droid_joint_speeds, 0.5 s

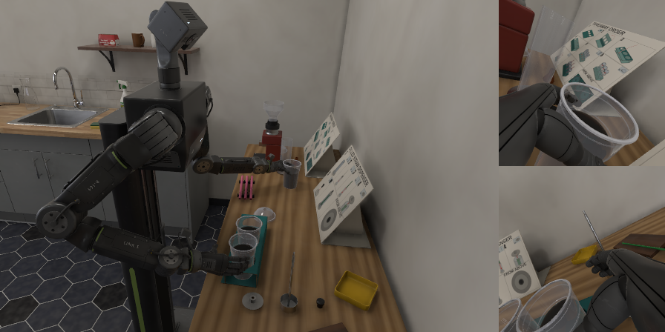R joints -54 19 3 121 -52 19 138, 265 -174 142, 40 85 -34, 91 -42 1, 81, tips 13 -20 99, 18 98 99, 3 99 101, -10 99 97, -24 96 80. L joints -8 12 31 80 1 -7 90, 462 529 94, 92 -8 -38, -9 -100 0, 79, tips 13 6 105, 18 -88 104, 3 -82 106, -11 -82 103, -24 -83 89. Torso joints 928. Base. Camera 385 -924 808, -9 90 -43, 99 11 2

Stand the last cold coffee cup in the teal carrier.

[0.00, 0.00, 0.00, 0.00, 0.00, 0.01, 0.00, 0.00, 0.000, 0.000, 0.000, 0.000, 0.000, 0.000, 0.000, 0.000, 0.000, 0.000, 0.000, 0.000, 0.000, 0.000, 0.000, -0.04, -0.01, 0.00, 0.16, 0.01, -0.12, 0.00, 0.24, 0.000, 0.000, -0.001, 0.000, 0.000, 0.000, 0.000, 0.000, 0.000, 0.000, 0.002, -0.001, 0.000, 0.000, 0.000, 0.000, 0.000, 0.000, 0.000]
